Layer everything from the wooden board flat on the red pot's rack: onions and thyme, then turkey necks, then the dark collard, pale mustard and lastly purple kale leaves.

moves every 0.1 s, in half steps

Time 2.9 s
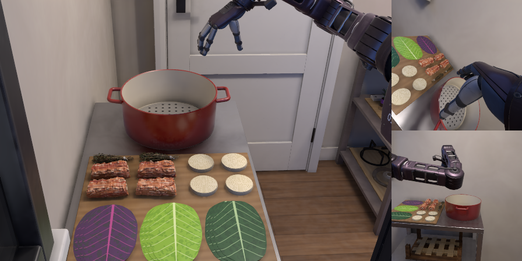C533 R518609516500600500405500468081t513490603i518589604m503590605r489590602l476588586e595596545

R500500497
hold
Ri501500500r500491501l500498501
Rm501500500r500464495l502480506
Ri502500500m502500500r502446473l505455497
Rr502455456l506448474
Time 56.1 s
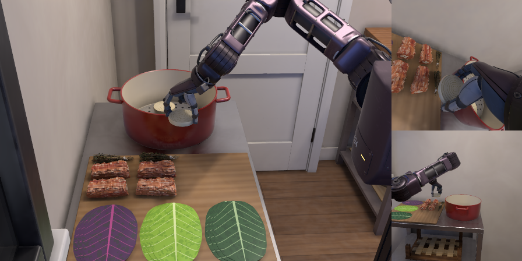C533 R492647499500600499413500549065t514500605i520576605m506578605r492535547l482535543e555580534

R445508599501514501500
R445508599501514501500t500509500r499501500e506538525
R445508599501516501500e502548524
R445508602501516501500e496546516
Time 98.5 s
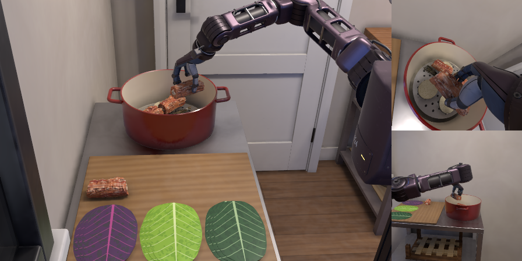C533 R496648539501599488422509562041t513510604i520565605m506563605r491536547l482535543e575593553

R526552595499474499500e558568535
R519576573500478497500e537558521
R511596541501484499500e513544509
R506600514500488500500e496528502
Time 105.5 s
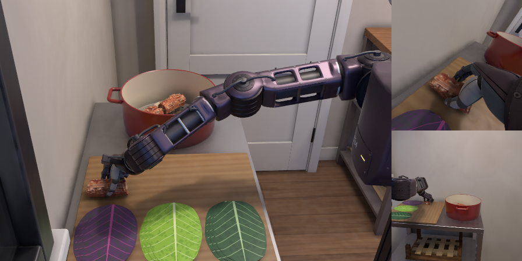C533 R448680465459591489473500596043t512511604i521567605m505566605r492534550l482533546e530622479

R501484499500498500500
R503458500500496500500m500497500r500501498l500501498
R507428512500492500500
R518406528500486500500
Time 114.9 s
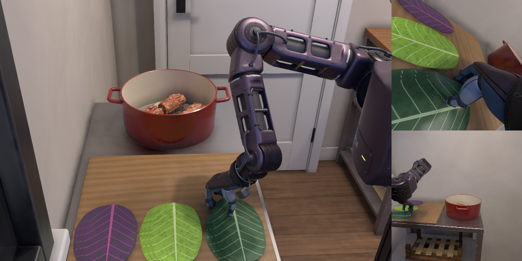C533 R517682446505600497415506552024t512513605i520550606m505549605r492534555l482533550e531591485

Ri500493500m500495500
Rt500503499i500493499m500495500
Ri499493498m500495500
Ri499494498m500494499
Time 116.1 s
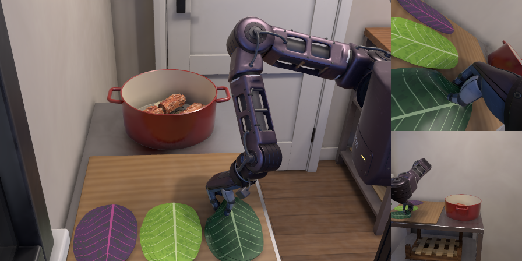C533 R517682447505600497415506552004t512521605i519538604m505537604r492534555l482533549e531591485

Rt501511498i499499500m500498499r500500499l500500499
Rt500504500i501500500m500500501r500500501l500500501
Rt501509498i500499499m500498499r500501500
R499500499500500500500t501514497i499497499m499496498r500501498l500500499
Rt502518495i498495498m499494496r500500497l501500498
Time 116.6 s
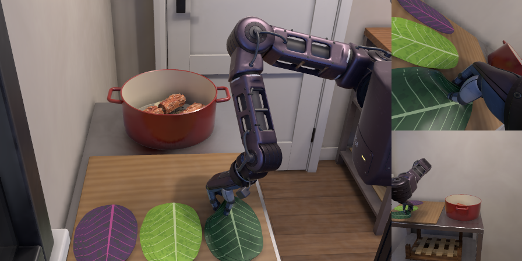C533 R517682446505600497415506552003t512523605i520539605m505538605r492534554l482533549e531591485

Ri498495498r500500498
Rr500500498l501500498
Rr500500498l500500498
R501500499r500500498
Rr500500498l500500498
Rr500500498
Rr500500498l500501498
Rl500500499
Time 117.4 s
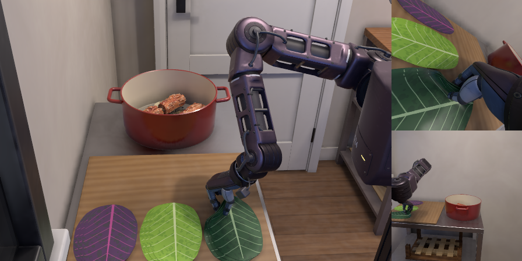C533 R517682446505600497415506552002t512523605i519539604m505538605r492534549l482534545e531591485

Rt501511497i500501500m500501499
Rt500497500i502517503m501518502r500500502l500500502
Rt500486500i502526502m501527501r500500505l500499503
Rt500481500i502528500m500529500
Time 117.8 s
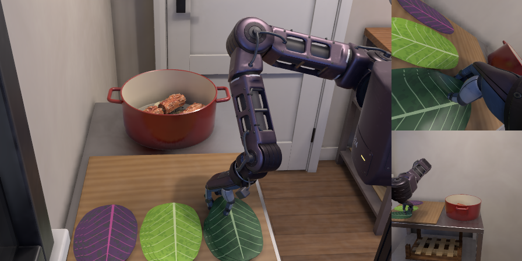C533 R517682446505600497415506552026t512518605i521556607m506557606r492534552l482533547e531591485

Rt500481499i501518498m500520499l500500501
Rt500491499i499516497r500500502l500500501
Rt500498500i498506499r500500502l500500501
Ri498502500
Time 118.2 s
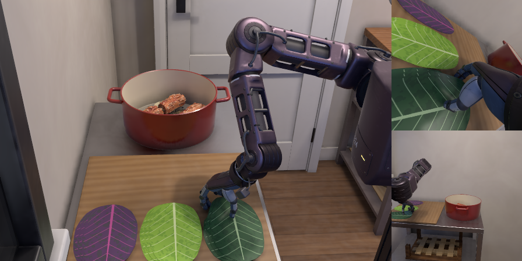C533 R517682446505600497415506552054t512506604i520573605m506572605r492534555l482533548e531591485

Rl501500502
Rt500501500
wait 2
R501478501
R501456501
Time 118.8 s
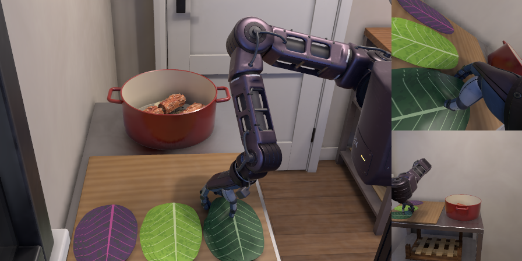C533 R517682446505600497415506552052t512507604i520572605m506572605r492534556l483533550e531590485

R501446501
R501452499
R501470499
hold
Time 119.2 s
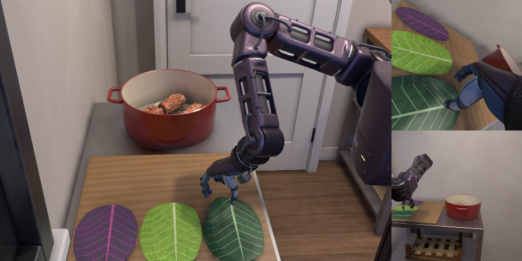C533 R517672447504600497415506552052t512507604i520572605m506572605r492534556l483533550e533584488

R501498499
hold
hold
R492522503503500500500
R485542508e490528490
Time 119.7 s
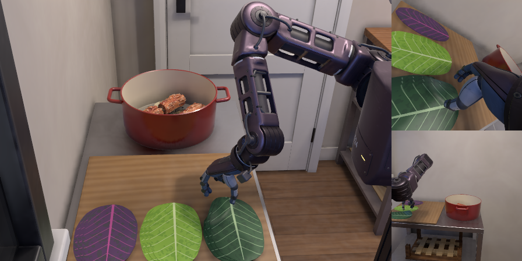C533 R516672447505600497415505552052t512507604i520572605m506572605r492534556l483533550e533585488

R487554505
R494550500
R501532499
hold
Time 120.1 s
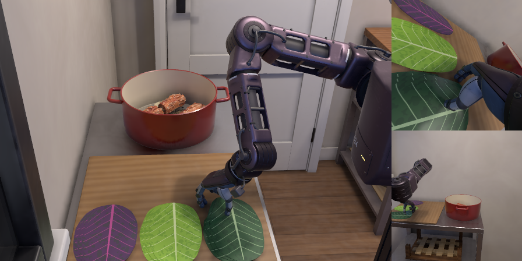C533 R514682448505600498415505552052t512507604i520572605m506572605r492534556l483533550e531592486

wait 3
R501502499
hold
R501504499t500505500i500495500m499495500
Ri500494500
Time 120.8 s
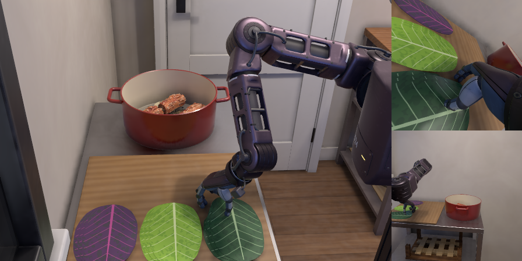C533 R514682448504600498415505552052t513507604i520571605m506572605r492534556l483533550e531592486

Rt500505500
Rt500505500i500495500m500495500
R501502499t500505500i500495500m500496500
Rm500496500
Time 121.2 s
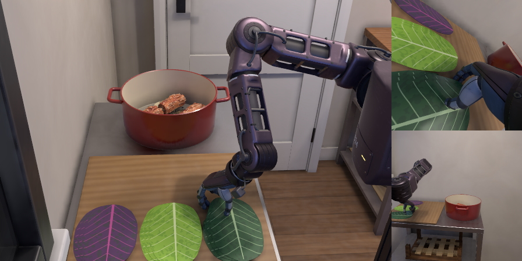C533 R515682448504600498415505552043t512510604i520566605m505565605r492534556l483533550e531592486

Rt500505500i500495500m500496500
Rt500505500i500496500m500496500
Rt500501500i500496500m500496500
Ri500496500m500496500
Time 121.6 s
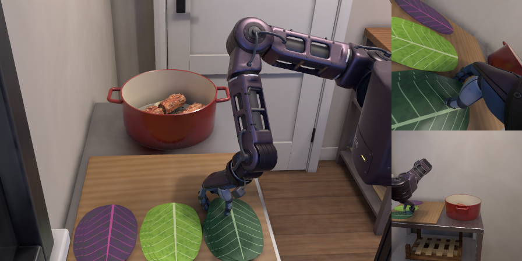C533 R515682448505600498415505552037t512511604i520560605m505560605r492534556l483533550e531592486

Ri500496500m500496500
Ri500496500m500496500
Rt500501500i500496500m500496500
Ri500496500m500496500
Ri500496500m500496500
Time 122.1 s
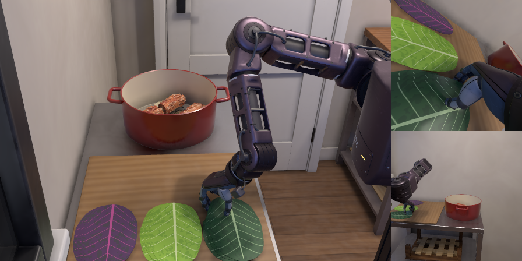C533 R515682448505600498415505552032t512511604i520556605m505555605r492534556l483533550e531592486

Ri500496500m500496500
Ri500496500m500496500
Ri500496500m500496500
Ri500496500m500496500
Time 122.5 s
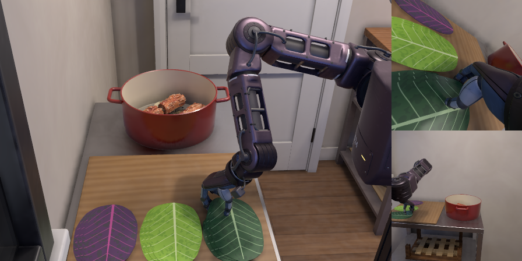C533 R515682448505600498415505552027t512511604i520551605m505550605r492534556l483533550e531592486

Ri500496500m500496500
Ri500496500m500496500
Ri500495500m500496500
Ri500495500m500496500
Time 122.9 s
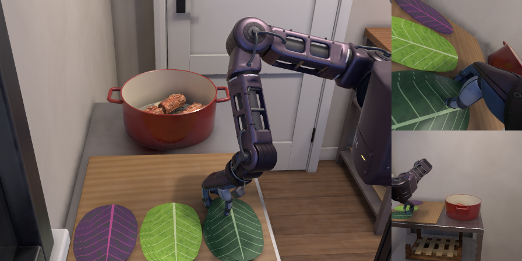C533 R515682448505600498415505552023t512511604i520546605m505545605r492534556l483533550e531592486

Ri500495500m500496500
Ri500495499m500495500
Ri500495499m500495500
Rt500507500i500499500m500500499
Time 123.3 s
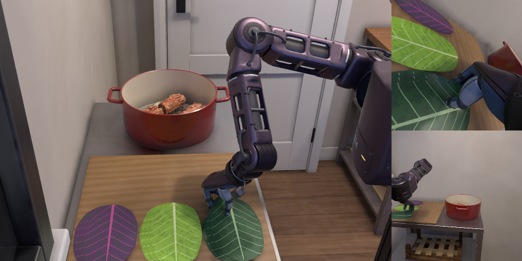C533 R515682448505600498415505552018t512511604i520541605m505541605r492534556l483533550e531592486

Rt501512499i499498499m500499498r500500499l500500499
Rt500511500i500498499m500498500r499500500l500500501
Rt500511500
Rt500507500l500500501
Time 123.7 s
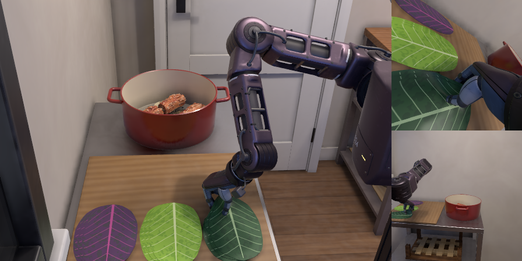C533 R515682447505600498415506552009t512516605i520538604m505538605r491534555l482533550e531592486

Rt501510499i499500500m500499499l500500499
Rt500506499i500501500m501500500r501500500l500500499
R499504501t501510499i499502501m500499500
Rt501514498i499499500m500497499r500500498l500500499
Rt501519496i498496499m499494497l501500498
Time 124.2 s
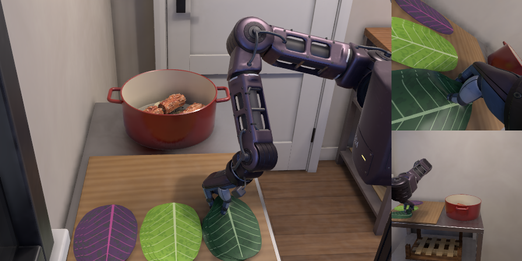C533 R515682447505600497415506552004t512521605i519539605m505537605r492534555l482533549e531592486

Rt500507499i500501500m500500499r499500500l500500501
Rt501510498i500499499m499498499l500500501
Rt501515496i499496498m499496498r500501498l500501499
Rt502518495i499495498m499495497r501500497l501500498
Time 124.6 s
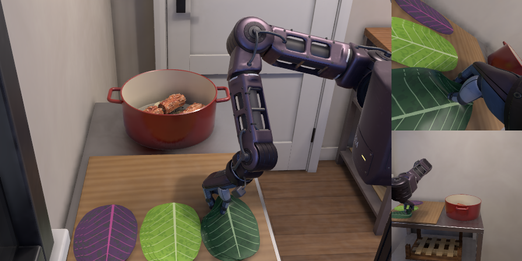C533 R515682448505600497415506552003t512522605i519538604m506537605r491534554l482533549e531592486

R500496500m499495497l501500498
R500484500r500500498l501500498
R500470500r500500498
R504458501r500500498l500500498
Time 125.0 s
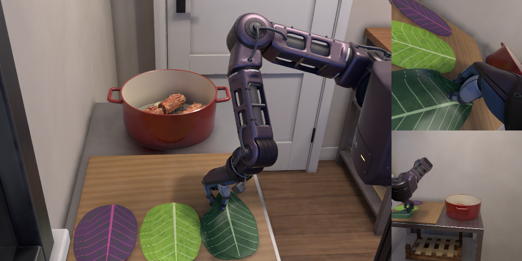C533 R515678448505600498415505552002t513523605i520539604m506537605r492534551l483533546e532590487

R511444502r500500498l500500498
R519430506i498495498r500500498e522442515
R521418506r500500498l500501498e536416506
R523410508r500501498e546410507
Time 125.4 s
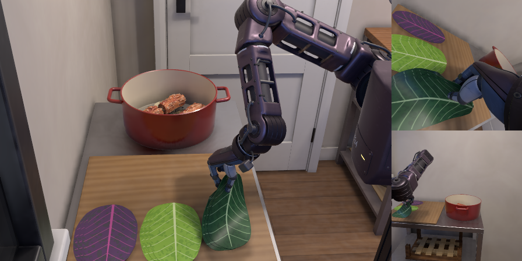C533 R518664449504600498415505552002t512523605i520538604m506537605r492534549l482534544e536578489

R524410509e547422520
R518406516l500501499e548432537
R509408528501500501500r499501499e559426536
R500406541e575420540
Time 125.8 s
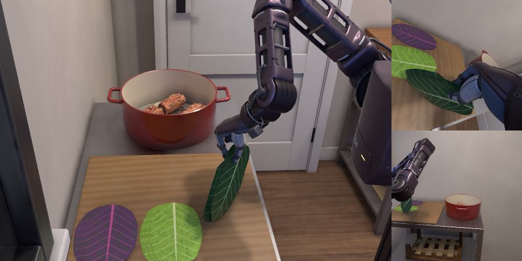C533 R521646454504600498415504552002t512524605i520538604m506537605r492535547l482535543e546563495

R493406551501500501500e585426547
R486406564501500501500r500501499e578448565
R480414574503500503500
R476428587r500501500
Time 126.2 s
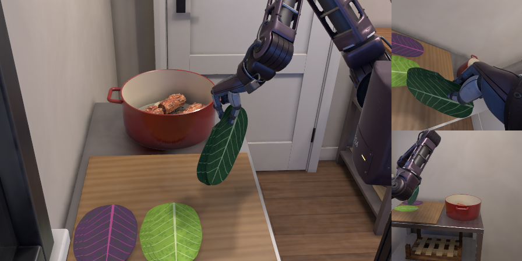C533 R518628467502600499415503552002t512524605i520539604m506538605r492536547l482535543e561552507

R475448597503500503500
R475466605
R475482611
R474494613
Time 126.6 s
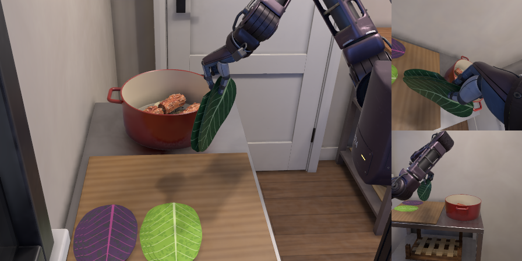C533 R512622489502600499415502552002t512524605i520539604m506538605r491536547l482535543e571556526

R475500611501500501500
R477500613
R478498611
R477498610503502503500e533564564
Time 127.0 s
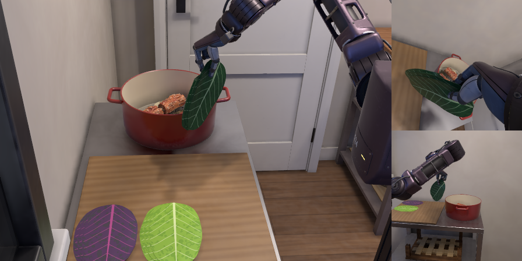C533 R508622509501600499414501552002t512524605i520539604m506538605r491536547l482535543e578566541

R474500613e527570559
R474500613e526570552
R477500610501500501500e524556539
R480500597e518546528
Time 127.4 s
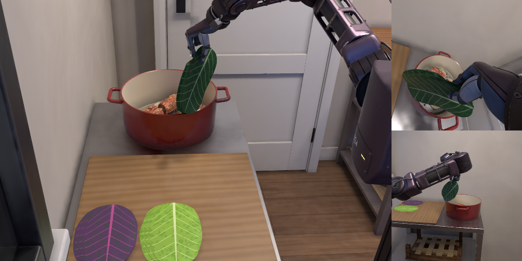C533 R502622534500600500415500552002t512524605i520539604m506538605r491536547l482535543e583579551

R483498580
R486498558501500501500
R491498538
hold
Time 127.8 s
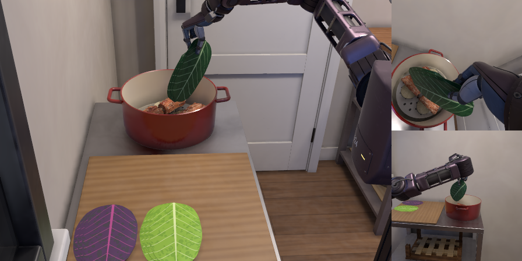C533 R500622545500600500415500552002t512524605i520539604m506538605r491536547l482535543e584584554

R500498503
hold
hold
hold
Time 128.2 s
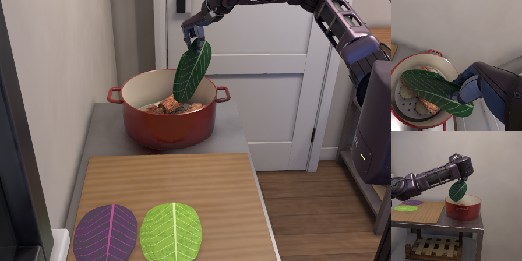C533 R500622546499600500415499552002t512524605i520539604m506538605r491536547l482535543e585584554

hold
hold
hold
hold
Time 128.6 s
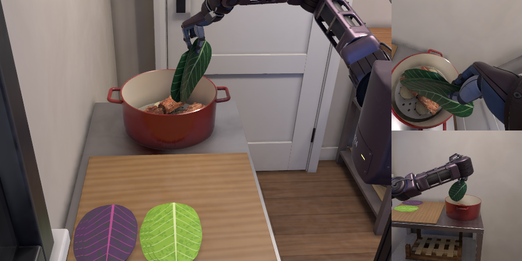C533 R500622546499600500415499552002t512524605i520539604m506538605r491536547l482535543e585584554

R501520499
R501544499e500530511
R503568500e500542514
R501578499499500499500e498550514
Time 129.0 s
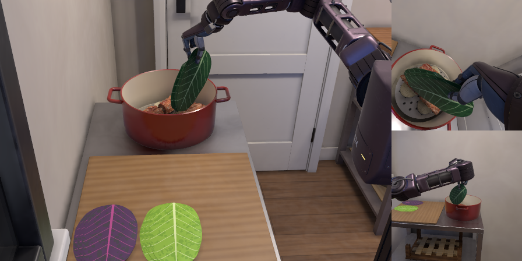C533 R500632546500600500415500552002t512524605i520539604m506538605r491536547l482535543e584588556

R493576504e493546510
R483568509499500499500e483536503
R471556516497500497500e473526497
R462550520497500494500e464518491
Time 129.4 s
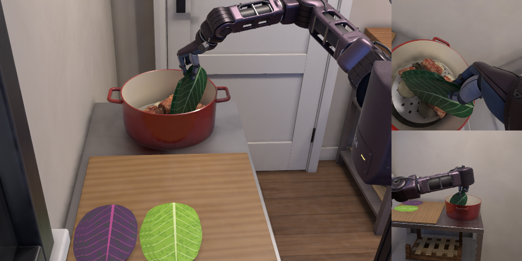C533 R496645548502600498415502552002t512524605i520539604m506538605r491536547l482535543e581596556

R458544524497500494500
R458544524497500494500
R460544525497500497500
R461544524497500497500
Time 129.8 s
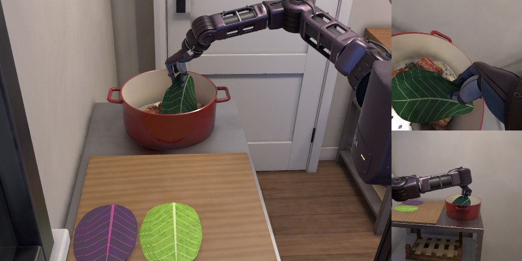C533 R487654553506600496415507552002t512524605i520539604m506538605r491536547l482535543e572598553

R461544524498500496500
R461542521498500496500
R467538518
R472534515499500499500
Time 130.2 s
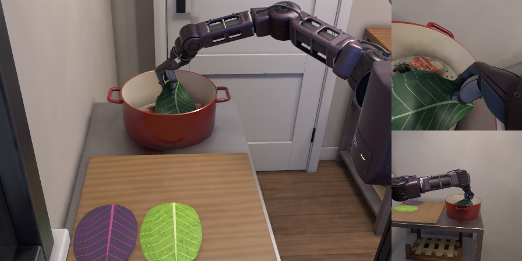C533 R480663558509599495415510552002t512524605i520539604m506538605r491536547l482535543e563601549

R476528513
R481524512
R489514506t501511497i500501500m499501499r500500501l500500501
R496506502t501502499i501512502m500513501r500498503l501499505
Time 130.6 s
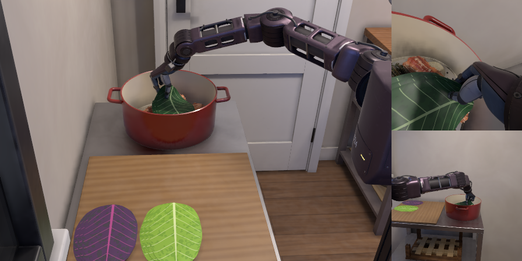C533 R476667560509599494415511552002t512525605i520540605m506540605r492536548l482535543e558605545

Rt500495499i501520501m501520500r500499505l500499504
Rt500492500i500519500m499521499r500499504l501498506
R503500497i499513500m499513500
Ri499506500r500500502
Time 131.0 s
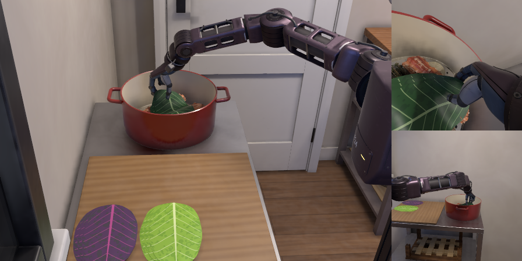C533 R476667560509599494415511552029t513519604i520560606m505561605r492535552l482533549e558605545

R501502499m500501500l500500501
Rr500500502
R494500503503500503500
R489502506503500506500
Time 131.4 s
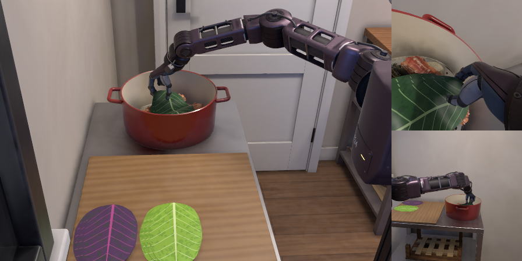C533 R475668561508600495415509552031t513517604i520561606m505561605r492535554l482533550e558606545

R483502509504500507500r500499501
R483502509504500507500
R480502509504500507500
R483502509504500507500
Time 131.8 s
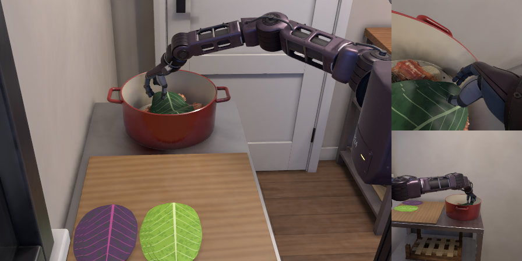C533 R471669563503600498415504552031t513517604i520561606m505561605r492534555l482533550e556607543

R483502509504500507500
R486500509504500507500
R490500505
hold
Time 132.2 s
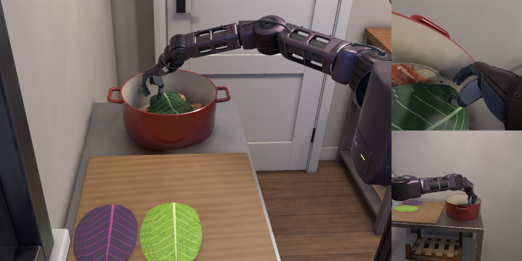C533 R468669565500600500415500552031t513517604i520561606m505561605r492534555l482533550e554609542

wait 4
R501498499
hold
R501490499
R501464499
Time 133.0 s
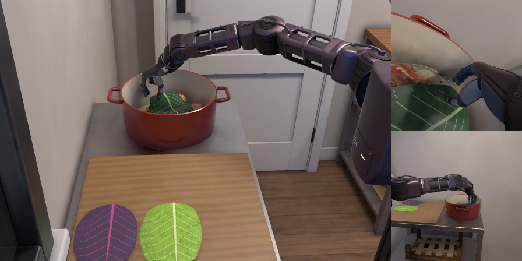C533 R468669565500600500415500552031t513517604i520561606m505561605r492534555l482533550e553609541

R503434497e504464504
R503408491
R505394480t500492500i500509499m500509500
R506392462t500490500i500511499m500511500
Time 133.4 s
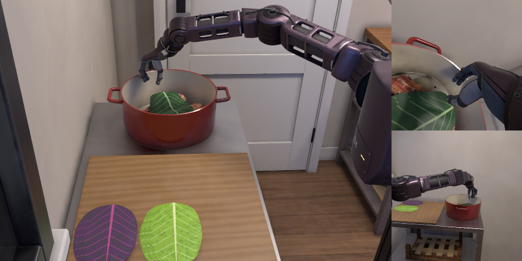C533 R468653564500600500415500552034t513516604i520562606m506563605r492534555l482533550e555601542

R508406442499500499500i500509500
R510436416t500495500m500504500e511452497
R511466398
R512496388500500497500
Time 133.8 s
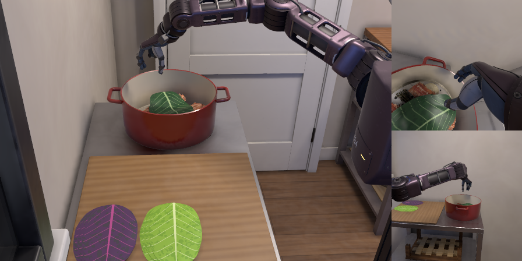C533 R470640549500600499415500552051t512508604i520571605m506572605r492534555l482533550e558591542

R512516385
R511528386
R512532388499500499500e478492477
R513534389e474492473
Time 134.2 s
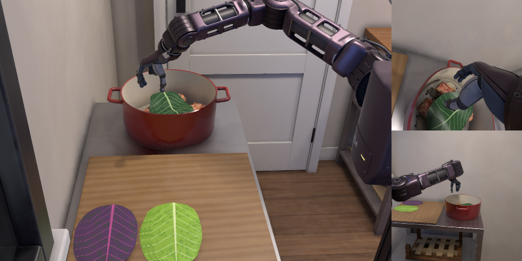C533 R472643529501600500415501552052t512507604i520571605m506572605r492534555l482533550e555590539

R512534388499500499500e468498467
R511534389e465500462
R512534388e460502455
R512534391499500499500e460504452
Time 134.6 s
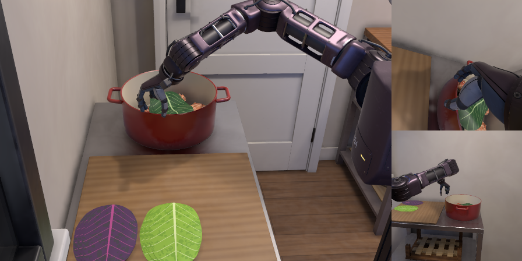C533 R474651505502600499415502553052t512507604i520571605m506572605r492534555l482533550e548589531

R512534388e459506445
R511534389499498499500e458508439
R512534388499498499500e458512433
R512532391499500499500e460514429
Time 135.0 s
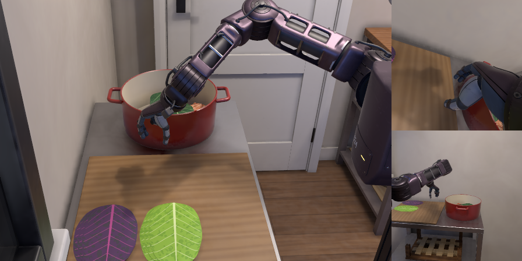C533 R476658483503600498415503552052t512507604i520571605m506572605r492534555l482533550e539591519

R512534391e462520426
R511534389e465520418
R512534388499500499500e472510410
R512532391e477506405
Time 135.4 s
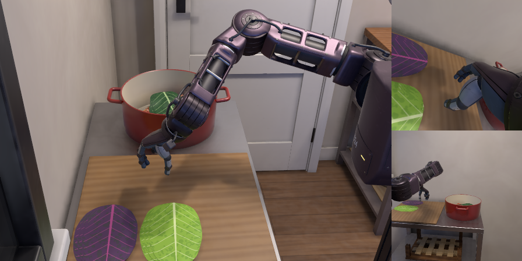C533 R479665461504600498415504552052t512507604i520571605m506572605r492534555l482533550e533594502

R511530401e482516411
R510524419e488520431
R507518443e493518452
R503508470
